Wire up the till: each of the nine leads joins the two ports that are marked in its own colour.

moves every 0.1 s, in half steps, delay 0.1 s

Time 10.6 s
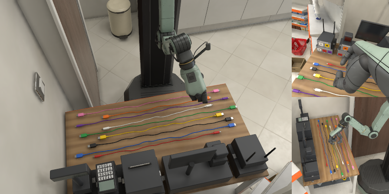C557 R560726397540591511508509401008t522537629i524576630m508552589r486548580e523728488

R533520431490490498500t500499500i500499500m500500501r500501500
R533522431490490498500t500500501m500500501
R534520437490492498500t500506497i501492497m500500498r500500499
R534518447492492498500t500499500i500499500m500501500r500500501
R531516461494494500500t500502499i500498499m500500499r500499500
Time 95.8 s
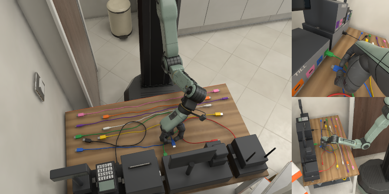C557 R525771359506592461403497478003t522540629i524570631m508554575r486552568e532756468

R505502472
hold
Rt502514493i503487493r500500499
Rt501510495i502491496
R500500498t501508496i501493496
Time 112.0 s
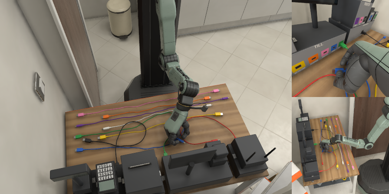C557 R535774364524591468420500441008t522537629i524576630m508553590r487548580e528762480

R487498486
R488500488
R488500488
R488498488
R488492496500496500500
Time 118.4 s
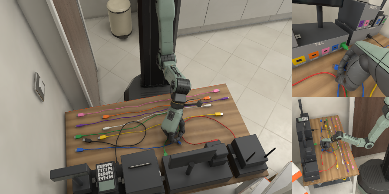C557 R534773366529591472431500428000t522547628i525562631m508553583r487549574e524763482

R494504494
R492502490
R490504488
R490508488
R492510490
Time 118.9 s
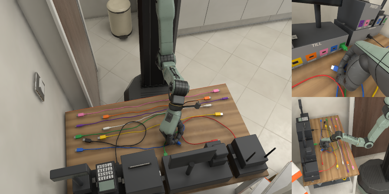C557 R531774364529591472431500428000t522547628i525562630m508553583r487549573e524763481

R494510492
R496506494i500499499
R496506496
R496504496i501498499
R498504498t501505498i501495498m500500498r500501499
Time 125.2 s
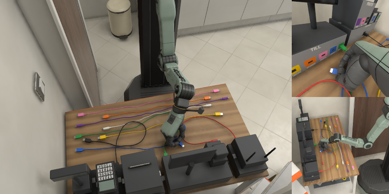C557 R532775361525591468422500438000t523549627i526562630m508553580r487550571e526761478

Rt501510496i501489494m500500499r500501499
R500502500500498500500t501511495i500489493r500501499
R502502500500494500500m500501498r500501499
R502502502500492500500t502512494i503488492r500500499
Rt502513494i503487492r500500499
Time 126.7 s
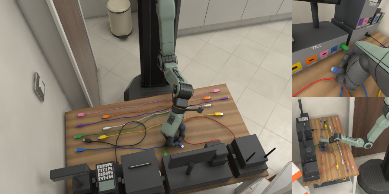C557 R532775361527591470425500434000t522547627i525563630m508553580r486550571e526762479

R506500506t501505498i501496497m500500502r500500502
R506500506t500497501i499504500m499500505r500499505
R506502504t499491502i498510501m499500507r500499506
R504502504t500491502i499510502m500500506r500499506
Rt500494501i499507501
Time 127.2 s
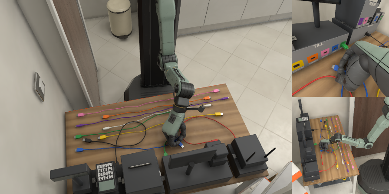C557 R534776363527591470425500434000t522546627i526567630m508553586r486549577e526762480

Ri499502500
hold
hold
Rt500501500
Ri500499500
hold
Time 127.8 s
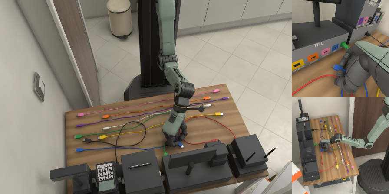C557 R534776363527591470425500434004t522540628i524573631m508552589r486548580e526762480

R498504498
R496506496t500498500i499502500
R496508496
R496510496i499503501
R496512498i499504501
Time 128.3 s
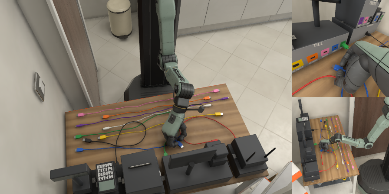C557 R534776362527591469425500434004t522539628i524572629m508552589r486548580e526762480

R498514500i499504502
R498516500i499505503
R498516500t500502501i499504504
Rt500505500i499499503
Rt500505500
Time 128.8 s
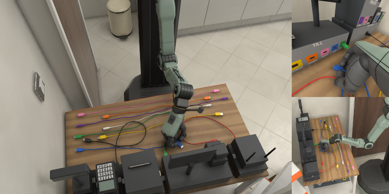C557 R533777362527591469425499434004t522539628i525571627m508552589r486548580e526762480

Rt501500500i499499504
Rt501500499i500499503
R500516502i500499503
Rt500501499i500498503
hold
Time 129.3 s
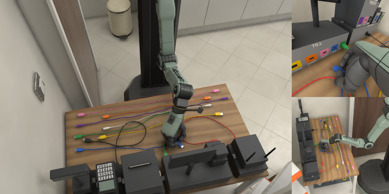C557 R533777362527591469425499434002t523539629i525567628m508552589r486548580e526762480

Ri499498503
Ri500498503
hold
Ri500499503
Ri500499502
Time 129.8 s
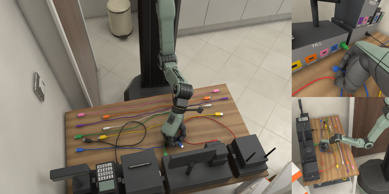C557 R533777362527591469425499434000t523539629i526562628m508552589r486548580e525762480

Ri500499502
Ri500499502
hold
Rt500506499r500500499
Rt500508498i499500502m500500498r500500497
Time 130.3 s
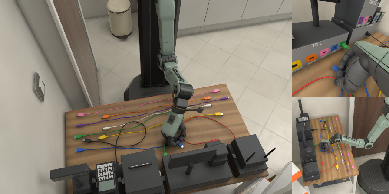C557 R533777362527591469425500434000t523539629i527558627m508552589r486548580e526762480

Rt500508498m500500497
Rt501508498i500499501m500500496r500500497
Rt500509497i500499500m500500496r500501497
Ri500498500
Rt500510497i500497500m500500497r500501497
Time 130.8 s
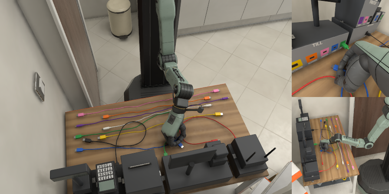C557 R533777362527591469425500434000t523542629i526557627m508553585r486549576e526762480

R500514500t501510496
R502504502t501511496i501496499m500500498
R506494504t501511495i501495498r500500499
R506494504498500502500t501508496i500499499m500500501r500500501
R504496502496500504500t500501498i498506501m500500505r500499504
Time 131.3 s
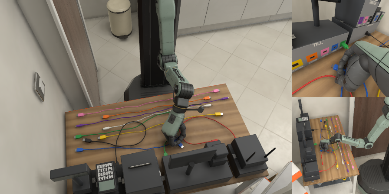C557 R534776363527591470425500434000t522545629i527558629m508553582r486550573e526762480

R502500502492500508500t500496500i497513502m499500507r500499506
R500502502488500512500t500495500i498512502m500500503r500499505
R498504500487500515500m500500503
R498504498485500515500m500500502
R498504498490500510500
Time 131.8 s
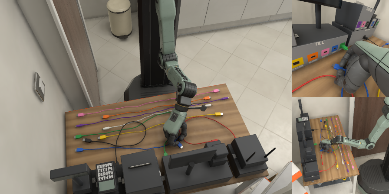C557 R534776363518591462425488435002t522541629i524571630m508553588r486548579e527764484

R498504498
R498504498
hold
Ri499501501
hold
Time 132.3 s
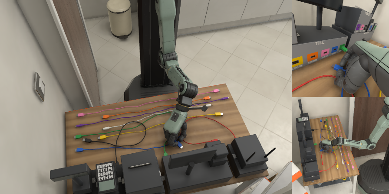C557 R533776362514590458426482435003t522540629i524572630m508552589r486548579e527765486

Ri499502501
R498500498500504500500
R496498496500506502500t500499500i499503501
Rt500496500i499506501
R496500496500502500500
R496500498502500496500i500502499
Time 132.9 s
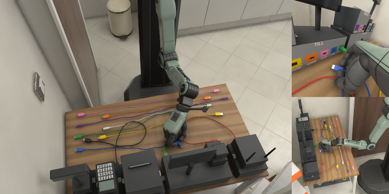C557 R533776362512590458424481437006t522539628i524575631m508553590r486548579e527764486

R498502498506500492500t500498500i500499499
R500506498510500488500
R500508500513500485500
R500510500513500485500
R498510500512500488500
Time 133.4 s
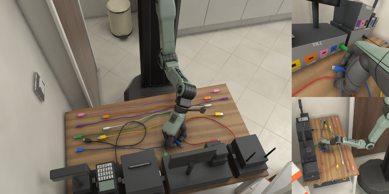C557 R532777361520591464423492437010t522536628i523577630m508553590r486548579e526763482

R500506500506500492500t500500501
hold
R500502500t500500501
Rt500500501i500499500
Rt500504500i501495500
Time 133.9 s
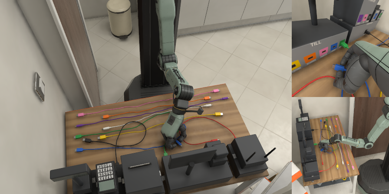C557 R533778362526591468423500436009t522536628i523577630m508553590r486548579e526762480

hold
Ri501495500
Ri500495500
Ri500495500
Rt499502500i500495500
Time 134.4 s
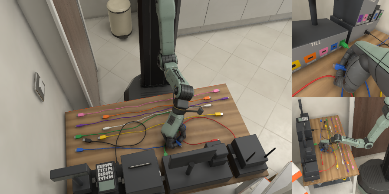C557 R533778362526591468423500436002t523540628i524570631m508553590r486548579e526762480

Rt499499500i500498500
Rt500504499i501495498m500500499r500500499
Rt501511496i502490495m500500496r500500497
Rt501515493i503486492r500500496
Rt501515493m500500496
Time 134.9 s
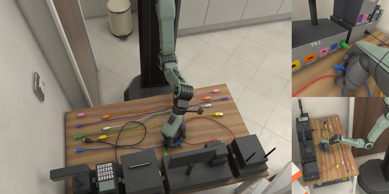C557 R533778362526591468423500436000t523541628i525565630m508553588r486548578e526762480

Rm500500496r500500497
Rt501515493m500500496r500500497
Rm500500496r500501497
Rm500500496r500501497
hold
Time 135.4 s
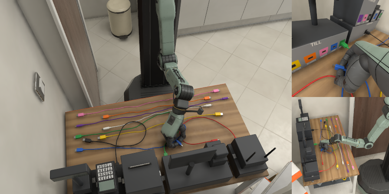C557 R533778362526591468423500436000t523541628i525565630m508553581r486549573e526762480

Rt501515493m500500497r500501497
hold
Rm500501498r500501497
hold
hold
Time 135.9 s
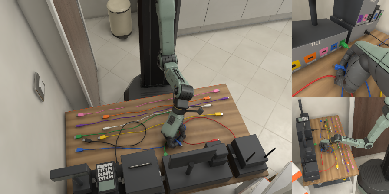C557 R533778362526591468423500436000t523542629i525565630m508553577r486550568e526762480

Rm500501499r500501499
hold
R496498500
R490486506502504500500
R482476511502512498500
R473474517502520496500t501510496i502491496
R469482521504526494500t500507497i501494497
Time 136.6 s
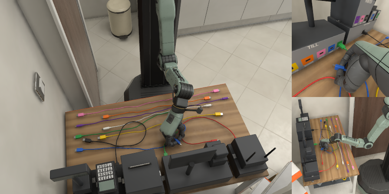C557 R531776363526591468420501440000t523542629i525565630m508555576r486551567e526762479

R467490521506530494500t501508497i501493497
R469494521506532492500t501509496i501491496
R469498521504532492500t502511495i502490495
R469500521504530494500t502513494i502489494
R469504521504528494500
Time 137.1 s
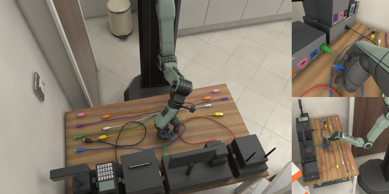C557 R522773369523591464407509464000t522542629i525565631m508555576r486551567e525762478

R471508519504524494500
R477516515502518496500t501510495i501492495
R484516509502510498500t501507496i501494496
R492510504502504498500
hold
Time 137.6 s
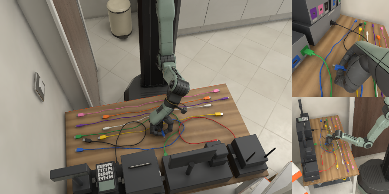C557 R515775373520590462402515483000t522542629i525566631m508555576r486551567e524762479

hold
R504506500
R504512502500500496500t501506498i501495498
R500510502t500502499i500498499
R494502498t500499500i500501500
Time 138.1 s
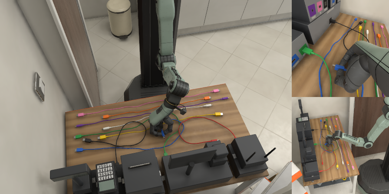C557 R515777374521590462403516484000t522542629i525566630m508555576r486551567e524762480

R492498498500500502500
R492496498500500506500t500499500i500501500
R492496498498500508500i500501500
R492496498496500512500t500497499i500503499
R492496498497500514500t500493499i499509499m500499504r500499504
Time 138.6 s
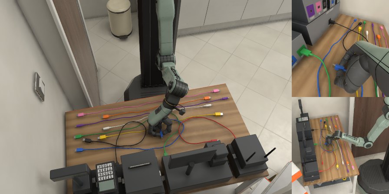C557 R513777373519591462402513484002t522540629i525568631m508555576r486551567e524762480

R492496498498500512500t500490501i498512500m500498508r500499506
R492496498498500512500t500494500m500498509r500499507
R492494498498500512500t500498500m500499508r500499507
R500496500498500508500t500502500i500501500m500500506r500499506
R508500502r500499504
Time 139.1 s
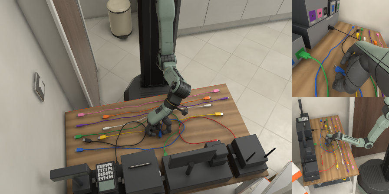C557 R510776373508591460401501484016t522531629i523580631m508552585r486550575e525763481

Rt500501500r500499502
Rr500499501
hold
Rm500500501
R500498500500502500500t500501500i500498500
R498496500500514500500t500502499i500498499
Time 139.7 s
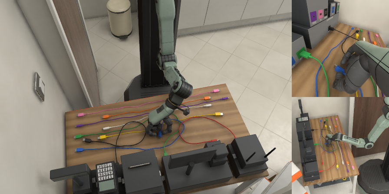C557 R511776373507591460401500484015t522533629i523580630m508552589r486548579e525763481

R494496498500526500500t501506498i501494498m500500497r500501498
R492500500500530500500t501500500i500499500m499500500r500500501
R492504506500530500500t501504499i501496499m500500498r500500499
R490502506500522500500t500498501i500502501m500500502r500500501
R488502504500512500500
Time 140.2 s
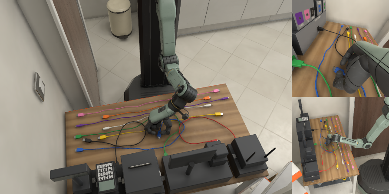C557 R509776374497591459400500507008t523536628i524576629m508552588r486548579e527761476

R486504503t499498501
R488504502
R490504500t499499501
R490506500
hold
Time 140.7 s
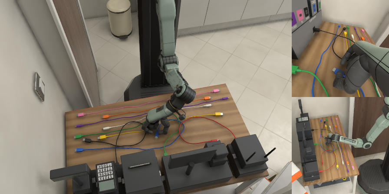C557 R506776374496591459401500511011t523535628i524578630m508552590r486549579e526760476

hold
R500500500
R500494500
Rt499499501
hold
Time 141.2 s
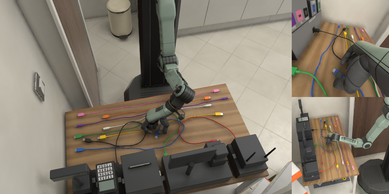C557 R505775374496591459401500511012t522534629i524578630m508552590r486549579e526760476

Rt500501500
hold
hold
R506502504500512500500
R512504506500524500500
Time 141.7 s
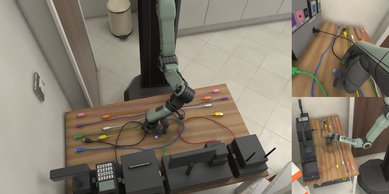C557 R505775374495591459401500512011t522535629i524578630m508552590r486549579e526760476

R510504504500518500500
R504502500t500499500
hold
hold
hold
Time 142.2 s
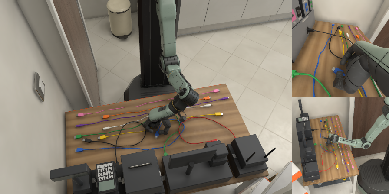C557 R507776375491591460402500522011t522535628i524578630m508552590r486549579e528759473

hold
R510500504500510500500t500501500i500499500
R518502505500520500500t500503499i500497499m500500498r500500499
R514506501t501507498i501494498m500499496r500500496
R506512500502504500500t500500501i500500501m500501500r500500501
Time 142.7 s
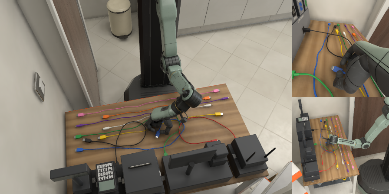C557 R509776376488591461405500530008t523537628i524576630m508552589r486549579e529758471

R502514502m500500502
R500510500500500500500t499496501i499503501
Rm500500501
hold
R500502500t500501500i500498500
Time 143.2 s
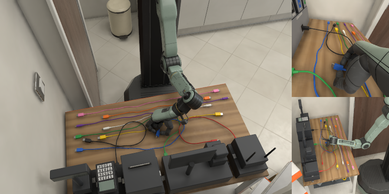C557 R509778376487591461405500531009t522536628i523577630m508552590r486549580e530758471

Rt500504501i501495501
hold
Ri501495500
Ri500495500
Rt499501500i500495500
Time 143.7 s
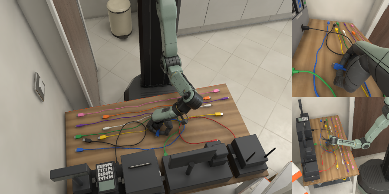C557 R509778376487591461405500531002t523540629i525571631m508552590r486549580e530758471

Rt499502500i500495500
Rt499499500i500499499
Rt500506498i501494497m500500498r500500498
Rt501511495i502489494m500499496r500500496
Rt502515493i503486492
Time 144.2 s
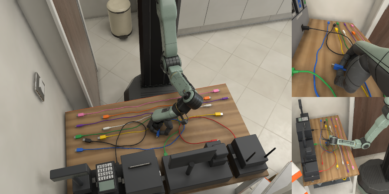C557 R509778376488591461405500531000t523541628i525566630m508552589r486549579e530758471

Rm500500496r500500496
Rm500500496r500500497
Rt501515493m500500496r500500497
Rm500500496r500501497
Rt501511495i502490495m500500498r500500498
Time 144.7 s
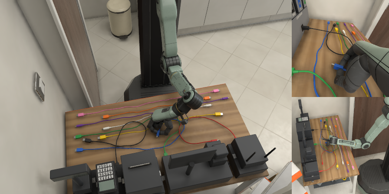C557 R509778376487591461405500531000t523542628i525566630m508552582r486549573e530758471

R498500498500496500500t500504498i500496498m500500501r500500501
R498498496500492500500t500499500i499500500m500500503
R498494498i500501500m500500502
R496490500500498500500t501499500
R492488500t500499500i500501500
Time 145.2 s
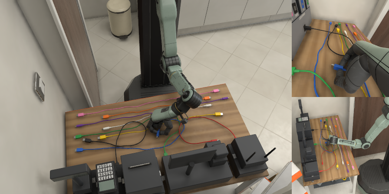C557 R509778375489591461404500528000t523540629i525567630m508552583r486549574e529758472

R488486500t500497499i500503499
R486492503t500493500i499510499m500500502r500499502
R486498505t500492500i499510500m500500503r500499504
R486504505t500496501i499507501m500501505r500500504
R488504504t499500500m500501504r500500503
